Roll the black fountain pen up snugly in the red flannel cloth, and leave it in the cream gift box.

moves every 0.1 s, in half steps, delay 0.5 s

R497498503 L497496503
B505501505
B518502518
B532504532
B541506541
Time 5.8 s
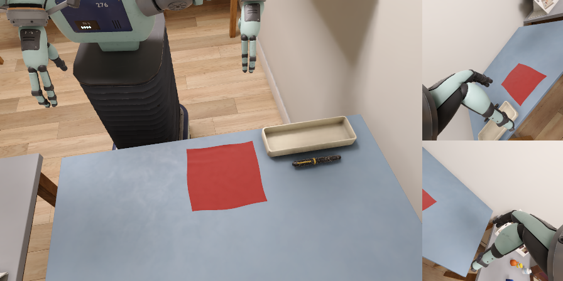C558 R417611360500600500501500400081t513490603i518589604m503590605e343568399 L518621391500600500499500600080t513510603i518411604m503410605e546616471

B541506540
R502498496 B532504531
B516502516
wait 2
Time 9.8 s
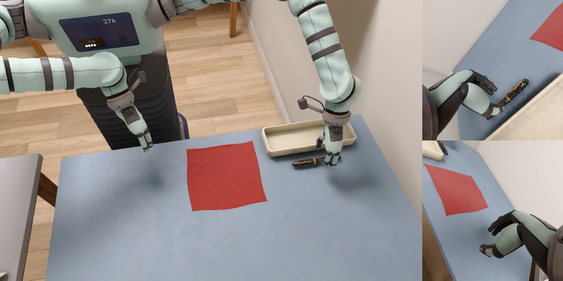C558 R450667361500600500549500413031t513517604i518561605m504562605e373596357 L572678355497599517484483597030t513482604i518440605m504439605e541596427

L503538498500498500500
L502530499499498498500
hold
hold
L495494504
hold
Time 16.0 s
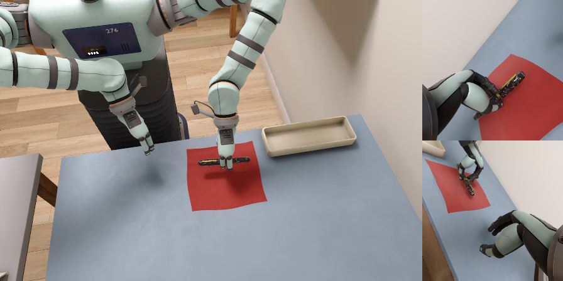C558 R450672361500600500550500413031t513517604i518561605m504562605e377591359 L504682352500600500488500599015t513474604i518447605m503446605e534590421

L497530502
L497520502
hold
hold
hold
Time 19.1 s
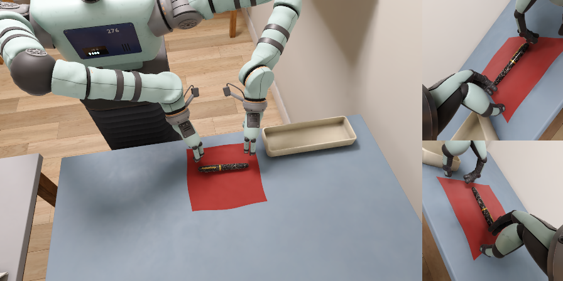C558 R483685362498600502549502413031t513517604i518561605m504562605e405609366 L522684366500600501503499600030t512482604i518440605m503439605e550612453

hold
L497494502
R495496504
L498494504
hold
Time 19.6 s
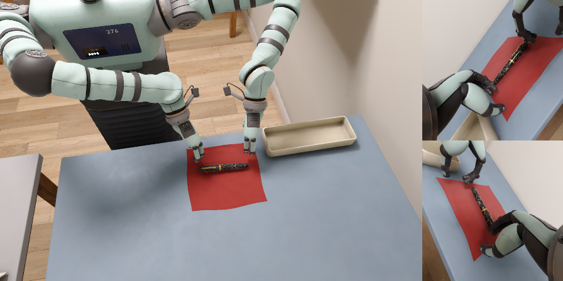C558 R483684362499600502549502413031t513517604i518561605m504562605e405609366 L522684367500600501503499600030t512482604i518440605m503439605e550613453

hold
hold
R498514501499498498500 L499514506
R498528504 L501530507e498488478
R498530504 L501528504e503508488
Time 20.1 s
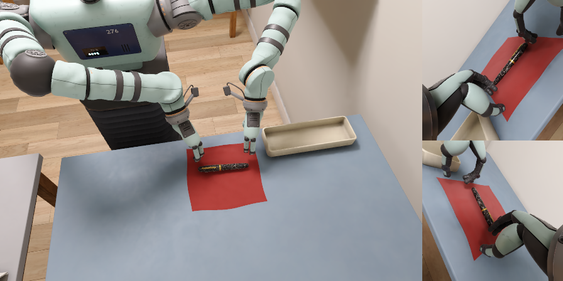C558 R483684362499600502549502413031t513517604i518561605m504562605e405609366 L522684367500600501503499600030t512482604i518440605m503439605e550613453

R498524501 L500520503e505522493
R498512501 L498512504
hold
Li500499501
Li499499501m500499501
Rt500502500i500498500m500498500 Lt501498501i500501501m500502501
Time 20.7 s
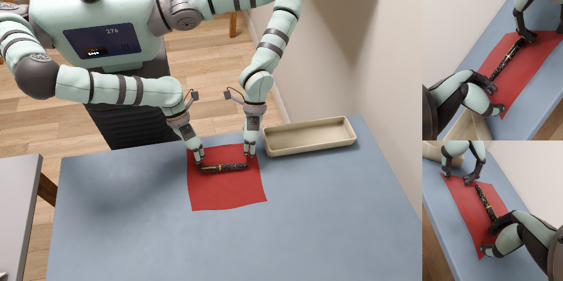C558 R483690362500600501550501413031t513517604i518561605m504562605e406613366 L523690367500600501503499600030t512482604i518440605m503439605e551613451

R497502500t500504500i500496500m500496500 L500502503t501495500i500504500m500504500
R499502498 L500502500i500505500m500505500
R499502496t500503500i500496500m500496500 L500504497t500494500i500506500m500505500
R498502497t500503500i500496500m500496500 Li500505500m500505500
R498502497t500503500m500496500 L500502500t500496500i500505500m500505500
R499502496t500503500i500497500m500496500 L502504499t500495500i500506500m500505500
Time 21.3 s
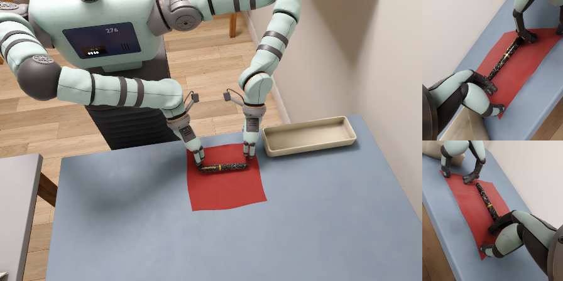C558 R483691362500600501550500413030t513518604i518560605m504560605e406613366 L522690367500600500503500600028t512482605i518441605m503440605e551614450

R498502494t500503500i500497500m500496500 L500504497t500495500i500505500m500505500
R498502494t500503500i500497500m500496500 L500504497t500495500i500505500m500504500
R498502494t500503500i500497500m500496500 L500504497t500498500i500501500m500501500
R499502496t500504500i500497500m500496500 L502504499t501494498i500504498m500502499
R498502497i500497500 L502504499t501489497i499507498m500504499
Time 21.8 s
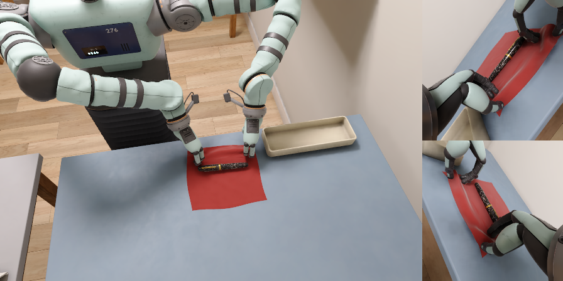C558 R483691361500600501550501413019t513523604i518554605m504554605e406613366 L522690366500600501503499600015t512475605i518448605m503448605e551617450

Rt500504500i500497500 Lt502487495i499508497m500504498
Rt500504500 Lt501490497
R497500500t500504500 L501500502
R498492497t500501500 L502490499m500501500
R498480494t500505499i499496499m500498500 L501478494
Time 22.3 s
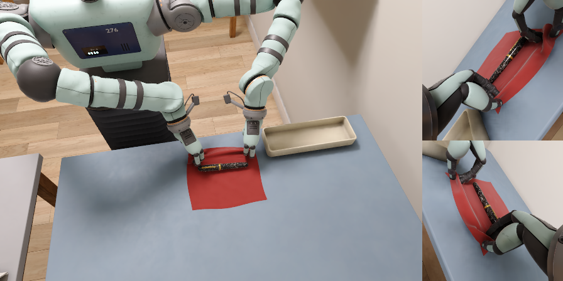C558 R484691360500600501550501413010t513526604i518550605m504548605e406614366 L522691365500600501503499600003t513469604i518454605m503453605e552619450

R498470491t501510497i499494498m500496499 L500472490i500507498
R498470488i499494498 L500470490
R498474488t501508497i500494498m500496499 L500472490
R500478487t501508497 L501478489t501493498i499506498
R500486490 L499486493t500495498i499505498m500501500
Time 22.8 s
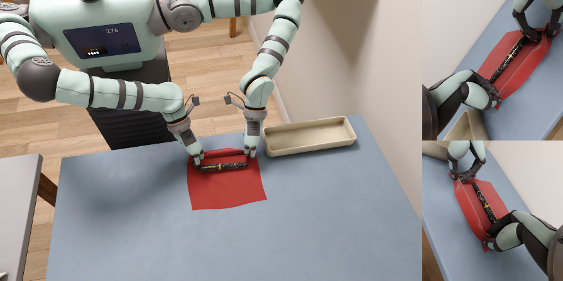C558 R484690359500600501550501413004t513531604i518547605m504547605e405612366 L523690363500600501503499600000t513466603i517455605m503456604e552618449

Lt500496499i499504499
Rt500507497i499495498 Lt500498499i500503499m500500501
Rt500506498i499495499
R497496500t500505499i499496499m500499500 L500496500t500499500i500502499
R500496487i500496499 L500494487t500499500i500501500
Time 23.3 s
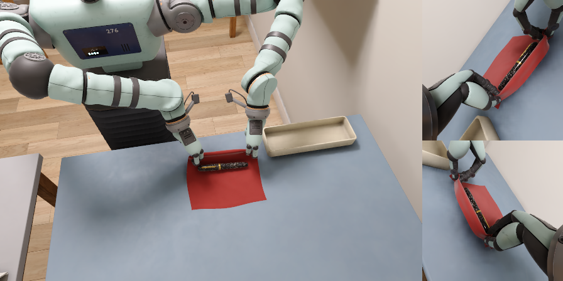C558 R484684355500600501550501413000t513534603i518545604m504543604e404610365 L523684360500600501503499600000t513466604i518455605m503456604e552617448

R502494473t500504499 L502494473t500500501
R502496468t500503499i500497499 L502496468
R501500469t500501499 L502498470
R500504472t500501500i500498500m500500501 L502504473i500502500
R500508474497500500500t500501500 L501508476t500498499m500501500
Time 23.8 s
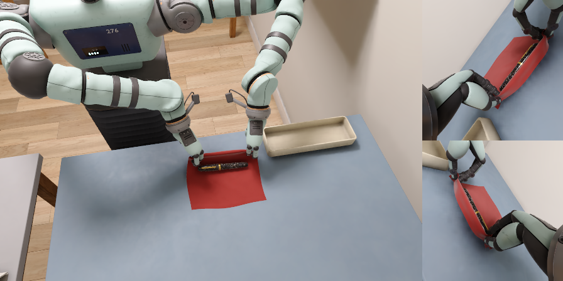C558 R484683354500600501550501413000t513534604i517545605m504543604e404610365 L524683359500600501503499600000t513467604i518455605m503455605e552619447

R501512482t500501500i500499500 L501512482
R500516487 L500514487
R498518491 L498516491
R496516495 L499516496
R497508500 L497508500
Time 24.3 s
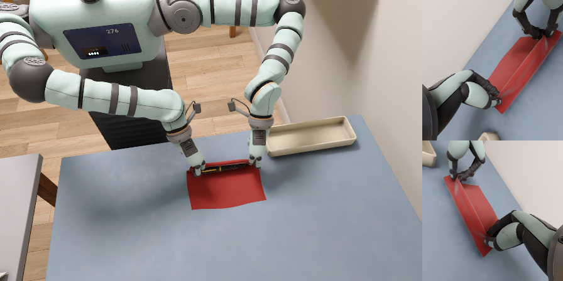C558 R485684345500600501550501413000t513533604i518545605m504543605e403613364 L525684351500600501503499600000t512468605i518456606m503456605e552631441

L497500502
hold
R497498502
hold
Rt499500500
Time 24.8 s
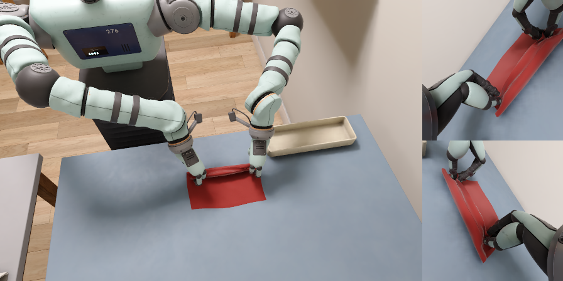C558 R486689342499600500550501413000t513533604i518545606m504543606e404616364 L525689347500600501503499600000t513467604i518456606m503456605e552636439

L500498500
hold
hold
hold
R498498501 L497496500
R499498498t500499500i500501500m500501500 L499496498t500501500i499500500m500499500
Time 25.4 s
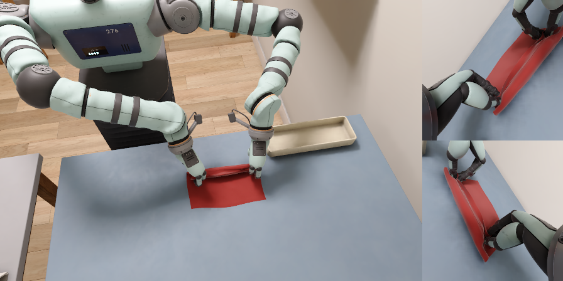C558 R486689342500600500550500413000t513533604i518545606m504543606e404617364 L525689347500600501503499600000t513467604i518456606m503456605e552636439

R499496496t500495500i500505500m500506500 L499496496t500504500i500495500m500494500
R498496494t500493500i500508500m500509499 L499496496t500507500i500492499m500491500
R498496497t500493500i500507500m500509500 L499496496i500491499m500492500
R498492497 L498492497i500494500
R498474497i500502500 L498472497t500502500
R495454497 L497454500499500498500
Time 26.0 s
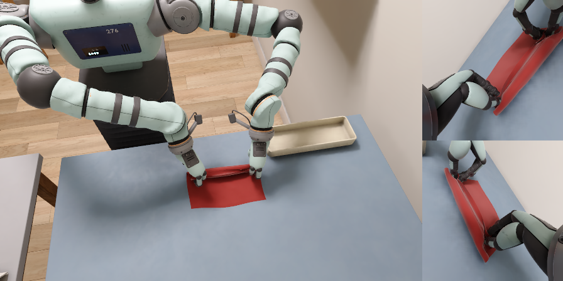C558 R486689342500600500550500413000t513532604i518545606m504544606e404617364 L525689347500600501503499600000t512468604i518455606m503455605e551637438

R479448499 L489452506495498494500
R457450501e458468480 L483464514490496487500
R430462502 L476482521485494478500
R410474502 L471496525482492474500
R401480504 L470502526480492472500
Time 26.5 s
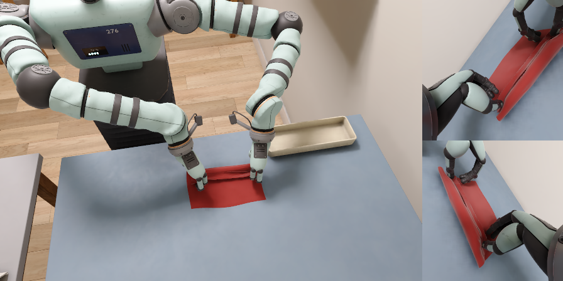C558 R486686340500600500550500413016t513525604i518553605m503554606e403614364 L525686345500600501503499600015t512474604i518446606m503447605e552634437

R401480504 L470504529480492472500
R416482503500500500500 L470504529479492471500
R436488503 L470504529480492472500
R464492503 L474504526483492475500
R487496503 L479502519487494480500
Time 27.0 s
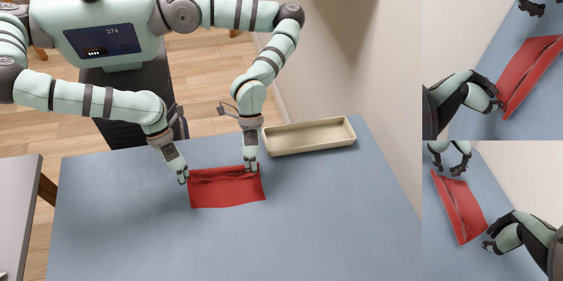C558 R469676340500600500550500413016t513525604i518553605m503554606e385603357 L520680349518598489499511599015t513475604i518446606m503446605e552633440

L487500510493496491500
L495498504498498497500
hold
hold
Li500499500
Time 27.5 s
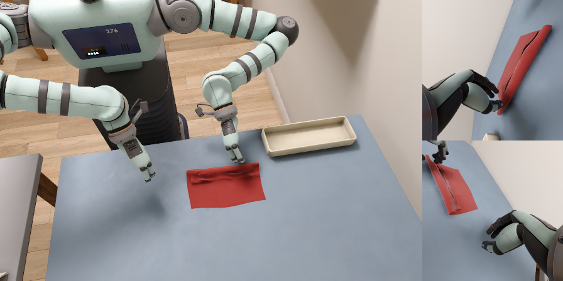C558 R453673340501600499550499413016t513525604i518553605m503554606e372598355 L514682356543587474497530595015t513475604i518446606m503446605e550647439

Lt512496500i500489501m500495502
Lt532481493i502465498m500476504
Lt541466480i503447486m500450498
Lt530455468i504449476m500440485
Lt503454463m501451477
Lt494470475i501486488
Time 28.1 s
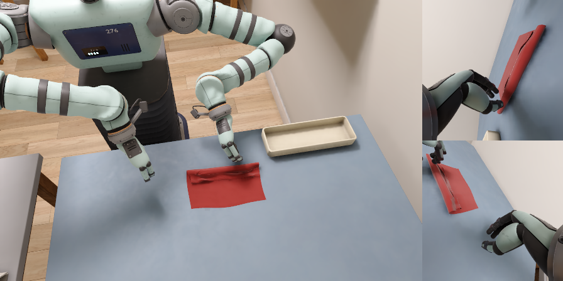C558 R453673340500600500550500413016t513525604i518553605m503554606e372598355 L513682356546585473496532595016t513475604i518446606m503446605e549648439

R498496501 Lt489484488i501494494
Lt494495497m500497496
L497502502t495498500
L497524502
L497548500
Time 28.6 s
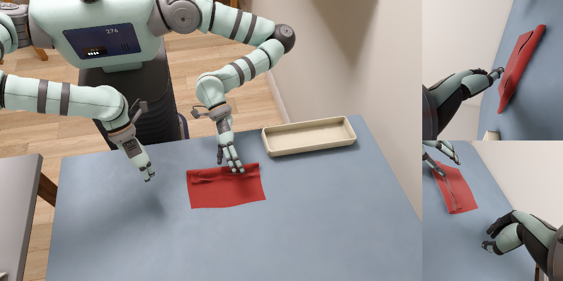C558 R453673340500600500550500413016t513525604i518553605m503554606e372598355 L513682356546585473496532595029t556422569i522383585m504377592e549648439

L497552500500498500500
L497544502
L498532501
L499522496
L501512482
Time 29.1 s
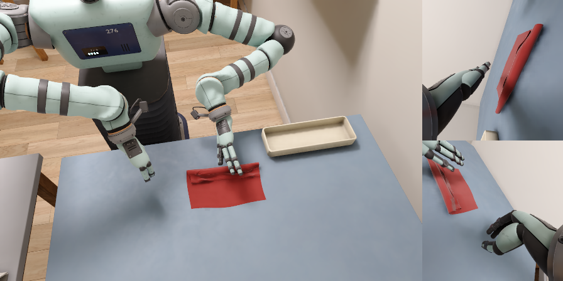C558 R453673340500600500550500413016t513525604i518553605m503554606e372598355 L513686356546585473496532595025t546413563i523379581m504372586e548652440

L502508470t501501501e494508474
L506508459e494506467
L508508453t503502502
L507510451t504503503
L507510454t505503503
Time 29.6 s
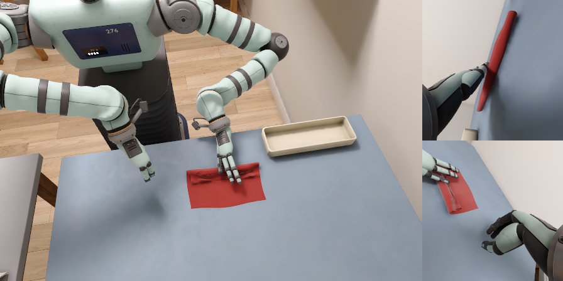C558 R453673341500600500550500413016t513525604i518553605m503554606e372598355 L513696355545585473495532595023t544411561i523379581m504372586e546658440

L507512454t506504503
L507510454t508504502
L506494462t508504501
L504476482t508504500e499488480
L497462512t505502500
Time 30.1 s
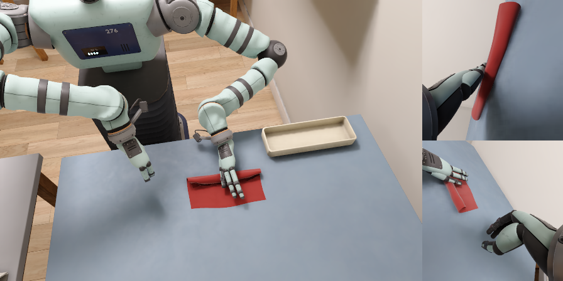C558 R453673341500600500550500413016t513525604i518553605m503554606e373599355 L514697343545585473495533594022t541411562i523379581m504372586e544660431

L492458542t499499499
L490472559t496497499
L492488557
L495494535
L496498511
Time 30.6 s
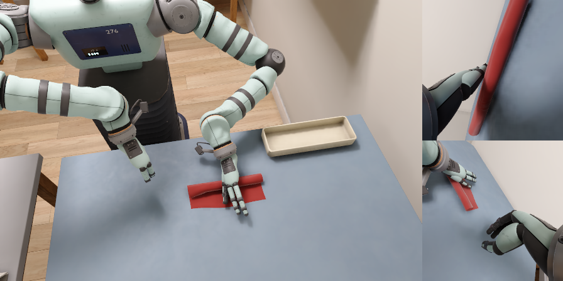C558 R453673340500600500550500413016t513525604i518553605m503554606e372598355 L516695334545585474495532595027t550415564i523379581m504372586e543659427

hold
hold
L498504497500494500500
L498514494500490500500
L496524495
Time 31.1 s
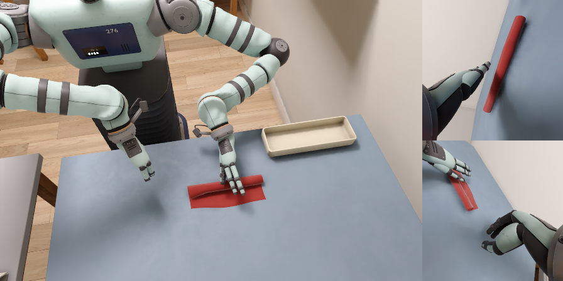C558 R453673341500600500550500413016t513525604i518553605m503554606e372598355 L514691346545585473496532595025t547413563i523379581m504372586e546657433

L498526497e492512493
L501516489e496504488
L504508479e492504481
L505508465502500499500e489506473
L508508455e487506467
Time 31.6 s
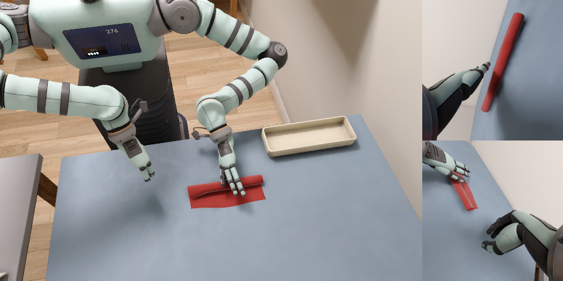C558 R453673340500600500550500413016t513525604i518553605m503554606e372598355 L514693345547585476491532594025t547413563i523379581m504372586e543661432

L510510454e485506466
L510510454t504503503e485506466
L510510454e485504466
L509508457t504503503
L508494468t503503503
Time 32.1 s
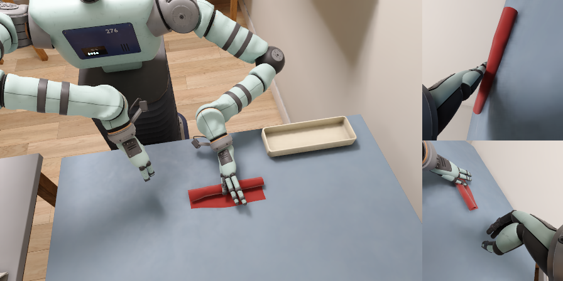C558 R453673341500600500550499413016t513525604i518553605m503554606e372598355 L515696340546585475491533594022t544411561i523379581m504372586e542661428

L504476482t504503502
L498462507t504502501
L492458535t500499499
L488472553t498498498
L488488556e514494527
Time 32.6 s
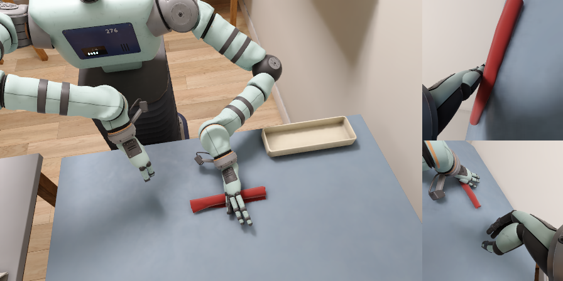C558 R453673340500600500550500413016t513525604i518553605m503554606e373599355 L517698326546586476491532594025t546413563i523379581m504372586e539662419

L495496535
hold
L498498501
hold
L497498502
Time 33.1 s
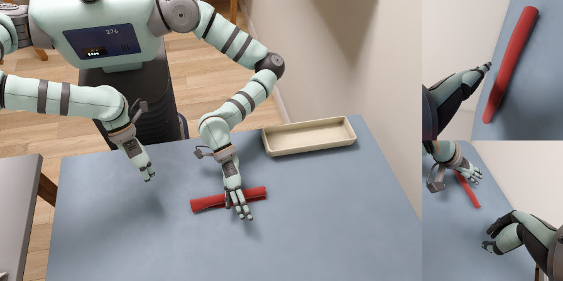C558 R453673341500600500550500413016t513525604i518553605m503554606e372598355 L516691332547585476491532594025t547413563i523379581m504372586e542659424

R497498502 L494510505499498498500
R497498502 L494522505499496498500
R497498502 L496524501
L498520497
R497498502500502500500 L500512487
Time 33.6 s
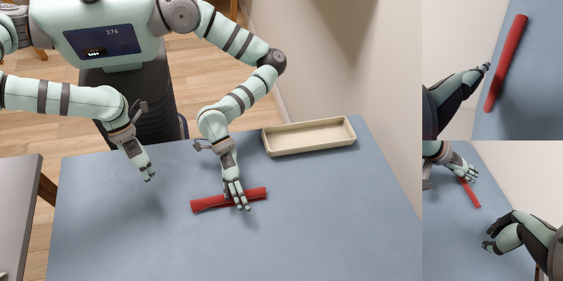C558 R453673340500600500550500413016t513525604i518553605m503554606e372598355 L516691335547585476491532594025t547413563i523379581m504372586e542659425

L503508475
L507508464t503502502
L510510458t505503502
L511512456t505503502e485496466
L511512456
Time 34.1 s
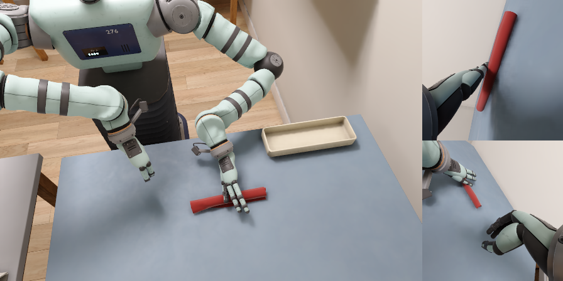C558 R453673341500600500550500413016t513525604i518553605m503554606e372598355 L515696335548585476490533594023t544411561i523379581m504372586e540663424

L509512457503500498500t506504503
L509510460t507504503
L507498467t507504502
L506486475t506503501
L503468485
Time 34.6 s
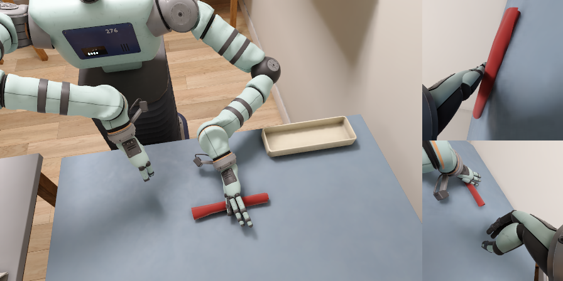C558 R452673341500600500549500413016t513525604i518553605m503554606e373598355 L517697324547585476489533594022t543411561i523379581m504372586e537662417

L499454496t500500499
L495466504t497498499
Lt496498499
L498494501
hold
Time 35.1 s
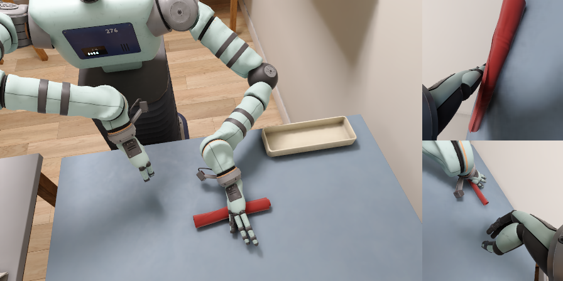C558 R453674340500600500549500413016t513525604i518553605m503554606e373598355 L520696314547585477489531594027t550415564i523379581m504372586e535661411

hold
hold
hold
hold
hold
